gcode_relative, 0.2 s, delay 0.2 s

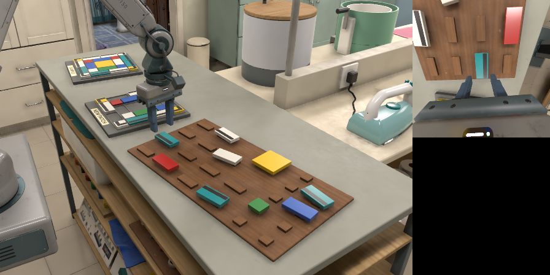R 497 143 57, 0 0 -100, -96 -27 0, 43. Base. Camera 158 -732 561, 41 76 -51, 88 -48 0

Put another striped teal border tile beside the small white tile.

G91 G1 X0.6 Y-1.0 Z0.1
